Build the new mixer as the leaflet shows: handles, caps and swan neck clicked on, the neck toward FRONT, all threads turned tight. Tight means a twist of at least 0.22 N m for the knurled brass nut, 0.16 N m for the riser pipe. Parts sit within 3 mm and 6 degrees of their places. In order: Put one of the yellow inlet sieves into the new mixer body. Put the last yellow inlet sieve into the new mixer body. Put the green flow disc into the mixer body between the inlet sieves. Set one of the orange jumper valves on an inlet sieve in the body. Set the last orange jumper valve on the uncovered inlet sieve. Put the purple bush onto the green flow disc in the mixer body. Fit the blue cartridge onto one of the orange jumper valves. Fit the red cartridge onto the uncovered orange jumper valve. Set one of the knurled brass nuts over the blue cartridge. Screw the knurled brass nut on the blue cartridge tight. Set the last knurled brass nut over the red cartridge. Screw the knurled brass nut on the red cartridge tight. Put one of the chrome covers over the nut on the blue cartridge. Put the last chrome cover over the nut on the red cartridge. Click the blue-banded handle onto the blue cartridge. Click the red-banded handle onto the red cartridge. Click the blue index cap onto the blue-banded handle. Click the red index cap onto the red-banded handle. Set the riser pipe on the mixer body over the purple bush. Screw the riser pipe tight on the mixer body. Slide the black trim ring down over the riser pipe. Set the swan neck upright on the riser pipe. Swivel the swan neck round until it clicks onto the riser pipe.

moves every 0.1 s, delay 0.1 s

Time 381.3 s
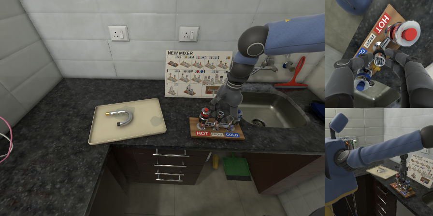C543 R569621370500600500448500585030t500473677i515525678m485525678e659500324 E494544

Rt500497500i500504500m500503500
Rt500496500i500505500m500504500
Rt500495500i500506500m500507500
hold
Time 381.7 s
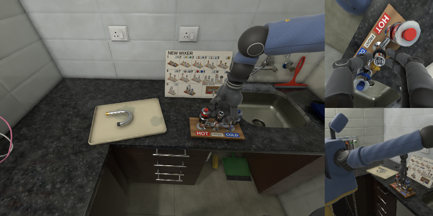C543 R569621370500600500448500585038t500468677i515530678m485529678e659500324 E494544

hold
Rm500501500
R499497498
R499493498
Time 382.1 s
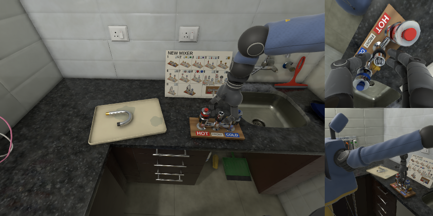C543 R569621370500600500448500585044t500466677i515532678m485533678e659500324 E494544

R499487499
R499476499e500489492
R498464499
R498454499
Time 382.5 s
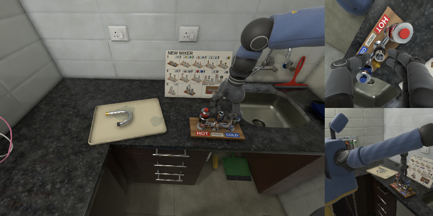C543 R569611370500600501448499585044t500466677i515532678m485533678e659495320 E494544

R497452499500499500500e499483487
R491460501499495499500e493480495
R482473503499490499500e487482505
R469489506500484499500e478485518
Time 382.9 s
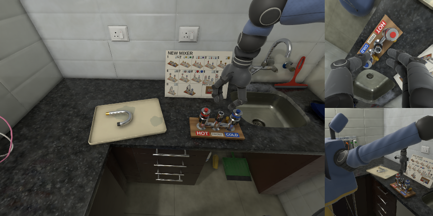C543 R566596371500600501443500582044t500466677i515532678m485533678e658488317 E494544

R459502508500477500500t500504500i500495500m500495500e470487528
R449510511500471500500t500503499i500498499m500498499e461489536
R442513512500467500500t500506499i500495499m500495499e455491541
R439514512500465500500t500501500i500499500m500499500e451494541
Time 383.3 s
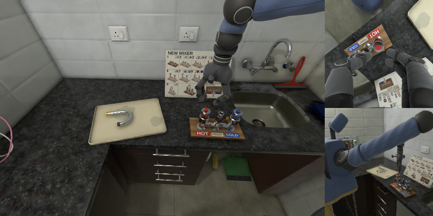C543 R545598375501600500414501551037t500470676i515529678m485529678e638479333 E494544

R438513512500464501500t500503500i500497500m500497500e449496539
R438514512500464501500t500500501i500499501m500499501e448498537
R439514512501464501500t500503500i500498500m500498500e447500534
R438515512501464501500t500499500i500501500m500501500e446502531
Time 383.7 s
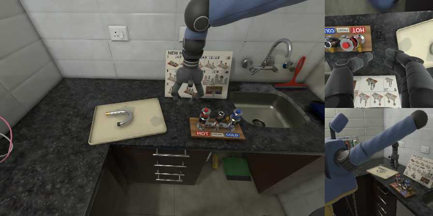C543 R519605380501600500400501499033t500472677i515527678m485527678e613477349 E494544

R438515513501464501500t500499500i500499500m500499500e444503529
R438514513501464501500t500499500i500500501e443504526
R439514513500464501500i500499500e443505522
R439514513500464501500e441506519
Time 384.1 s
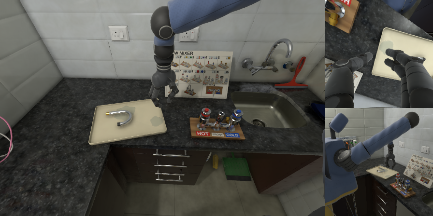C543 R496611385501600500411501454033t500471676i515527678m485527678e593477358 E494544

R439514513501464501500i500500499e441506516
R439514513501464501500e439507513
R439514513501464501500i500501500m500501500e439508510
R438514513501464501500e438509507
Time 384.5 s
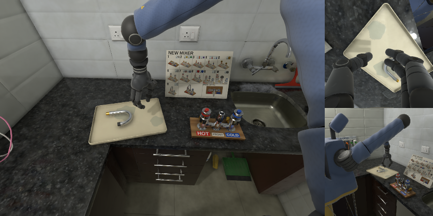C543 R470617391501600499448500415033t500471676i515527678m485527678e565478364 E494544

R439514513501464501500e438509504
R442514512501465501500e440510501
R447513511501469501500e445511498
R458514509502475501500
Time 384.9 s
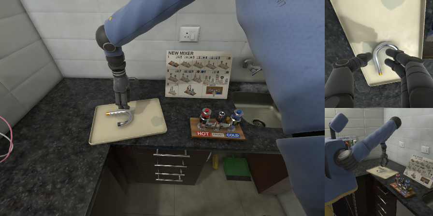C543 R442625396501600499503499400033t500471676i515527678m485527678e532482364 E494544

R470515507502482501500
R484515504501490501500
R493513501
R499509500501499501500
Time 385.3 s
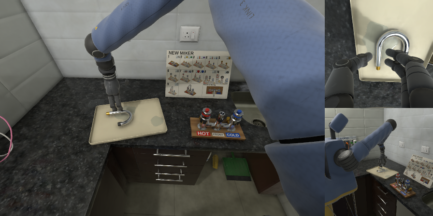C543 R433631398501600500521500402033t500471676i515527678m485527678e522487364 E494544

R500504500
hold
hold
hold
hold
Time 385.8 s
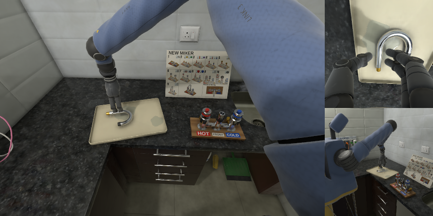C543 R433633399500600501521501402033t500471676i515527678m485527678e522488365 E494544

hold
R500500498
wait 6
R500503499
R500508498
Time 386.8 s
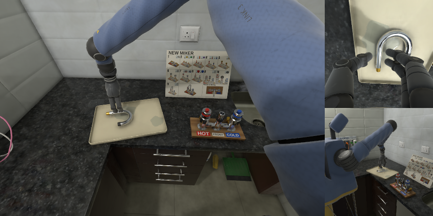C543 R434633398500600501521501402033t500471676i515527678m485527678e523488365 E494544

R499514498
R499518498
R499515499
R499509499e499514506
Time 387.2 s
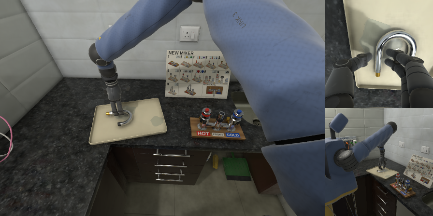C543 R434640398500600500521500402033t500471676i515527678m485527678e521493367 E494544

hold
R500500499
R500499499500500500500
Rt500504500i500495500m500495500
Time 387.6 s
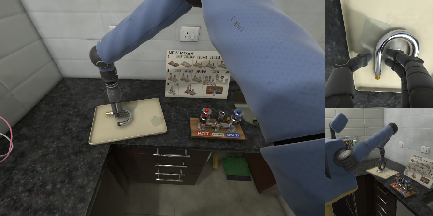C543 R434642398500600500521500402033t500471676i515527678m485527678e522495368 E494544

hold
Rt500504500m500495500
Rt500504500i500495500m500495500
Rt500504500i500495500m500495500
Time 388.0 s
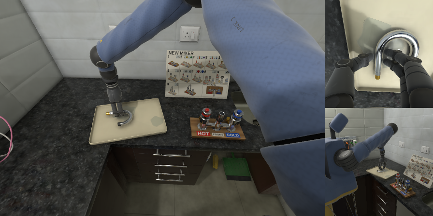C543 R434642398500600500521500402024t500476676i515522678m485522678e522495368 E494544

Rt500504500i500495500m500495500
Rt500504500i500501500m500495500
Rt500499500m500494500
Rt500507498i500494498m500495498
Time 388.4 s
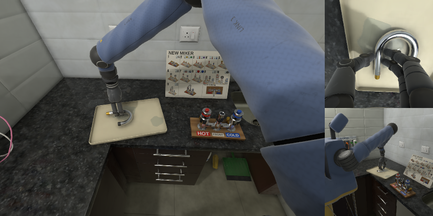C543 R434642398500600500521500402019t500478677i515521678m485518679e522495368 E494544

Rt500520491i500482494m500485493
Rt500533484i500473489m500475488
Rt500535481i500472488m500473487
hold
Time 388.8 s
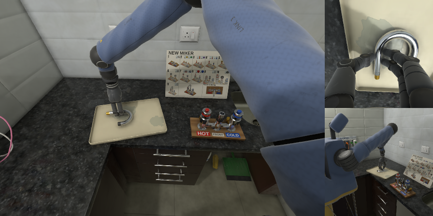C543 R434642398500600500521500402015t500480676i515518678m485517678e522495368 E494544

hold
Ri500473488
hold
hold
